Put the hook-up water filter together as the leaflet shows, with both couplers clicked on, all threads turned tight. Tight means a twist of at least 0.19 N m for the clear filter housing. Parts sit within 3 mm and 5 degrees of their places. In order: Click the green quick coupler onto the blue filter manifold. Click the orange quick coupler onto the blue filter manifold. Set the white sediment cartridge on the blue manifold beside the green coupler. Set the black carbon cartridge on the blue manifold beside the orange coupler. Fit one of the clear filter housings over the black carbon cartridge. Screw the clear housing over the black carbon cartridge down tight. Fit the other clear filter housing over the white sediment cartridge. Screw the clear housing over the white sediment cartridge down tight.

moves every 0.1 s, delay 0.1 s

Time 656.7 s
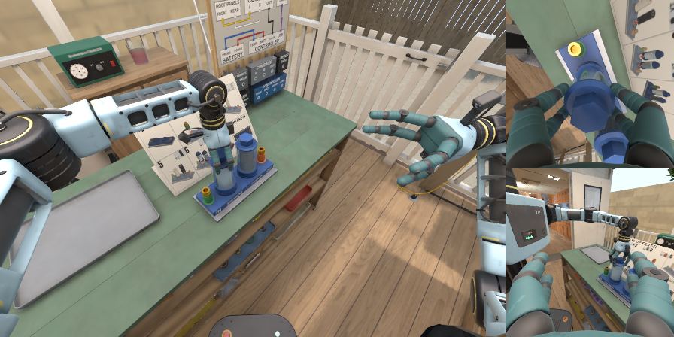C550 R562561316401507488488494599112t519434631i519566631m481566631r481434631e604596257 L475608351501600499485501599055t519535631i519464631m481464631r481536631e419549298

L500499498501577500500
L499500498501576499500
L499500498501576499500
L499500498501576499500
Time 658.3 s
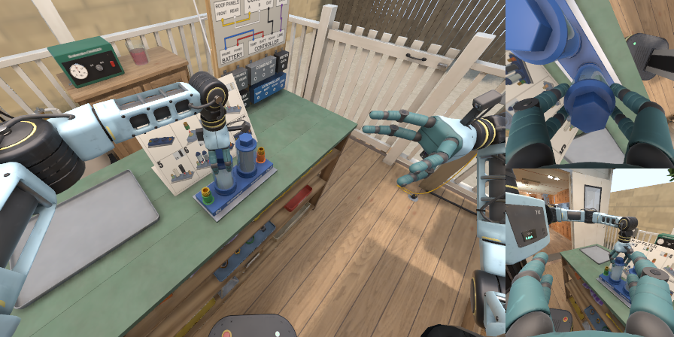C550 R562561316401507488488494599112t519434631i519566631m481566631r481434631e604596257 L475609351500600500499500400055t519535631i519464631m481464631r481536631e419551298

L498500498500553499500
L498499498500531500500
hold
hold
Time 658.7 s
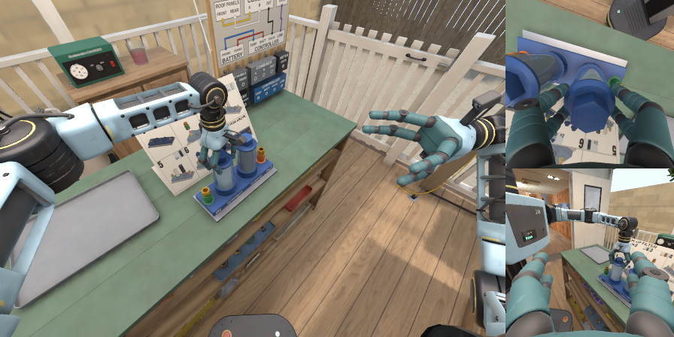C550 R562561316401507488488494599112t519434631i519566631m481566631r481434631e604596257 L475609351501600500446500416055t519535631i519464631m481464631r481536631e419551298

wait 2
Lt499493499i501512498m501513498r501487498
L498499498500499500500t500498500i500504500m500504500r500496500
L498499498500497500500t500501500i500499500m500499500r500501500
L498499499500493500500t500503500i500497500m500497500r500503500
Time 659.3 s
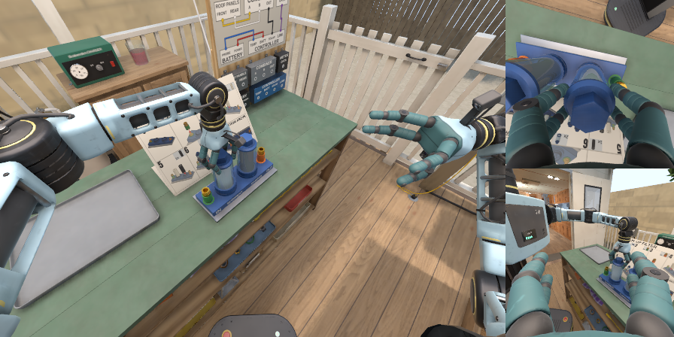C550 R562561316401507488488494599112t519434631i519566631m481566631r481434631e604596257 L475609351501600500445500416056t519536631i519463631m481462631r481536631e419551298

L498500499500479500500t500505500i500496500m500496500r500505500
L499500499500463500500t500506500i500495500m500496500r500506500
L499500499500446500500r500504500
L499499499499435500500t499502500i500498500m500499500
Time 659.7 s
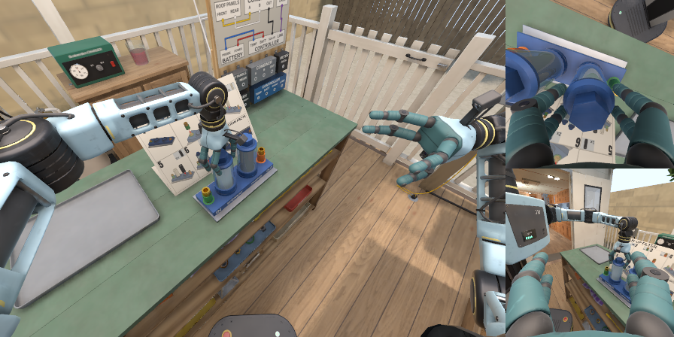C550 R562561316401507488488494599112t519434631i519566631m481566631r481434631e604596258 L475609351501600500460500408065t519540631i519459631m481459631r481541631e419551298

L499499499499428500500
L499499498499425500500
L499500498500424500500
L499500498500424500500
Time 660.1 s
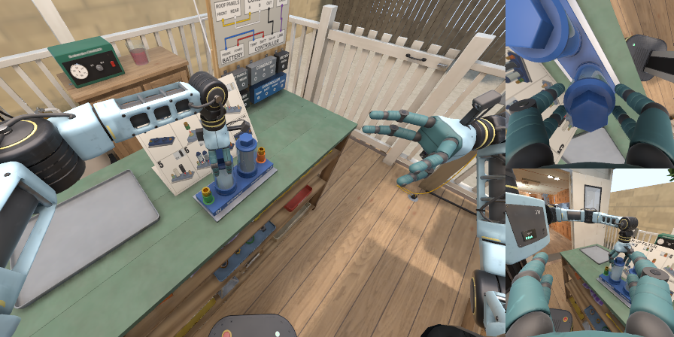C550 R562561316401507488488494599112t519434631i519566631m481566631r481434631e604596258 L475609351501600499541499409068t518542631i519458631m481458631r481542631e419551298

L499499499500424500500
L499499499500424500500e501497501
L499499499499424500500
L499499499499424500500
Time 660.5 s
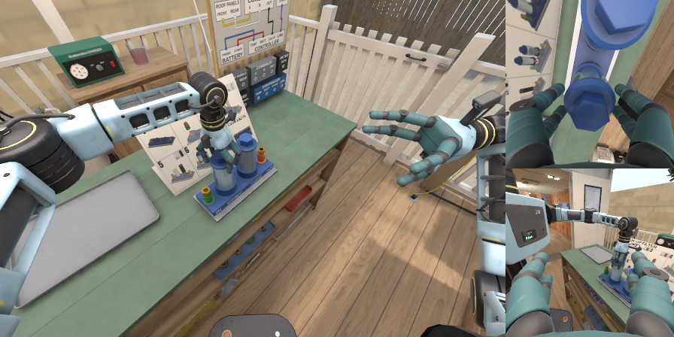C550 R562561316401507488488494599112t519434631i519566631m481566631r481434631e604596258 L475609351501600500591499459068t518542631i519458631m481458631r481542631e419551298

L499500498499424500500
L499500498500424501500
L499500498499424501500
L499499499499424501500
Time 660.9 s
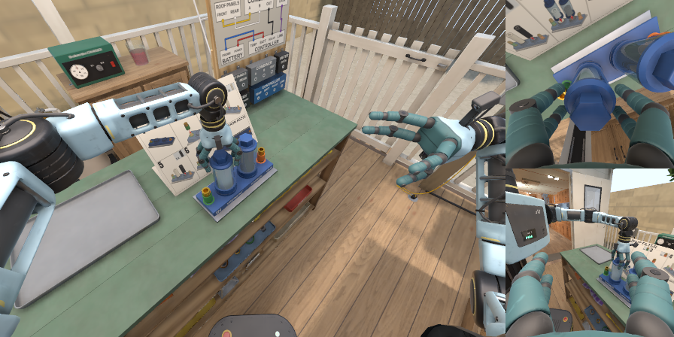C550 R562562316401507488488494599112t519434631i519566631m481566631r481434631e604596257 L475610351501600500588499548068t518542631i519458631m481458631r481542631e419550298

L499499499499424500500
L499499499500424500500
L499500499500424500500
Re500501501 L499500499500424500500e502496500
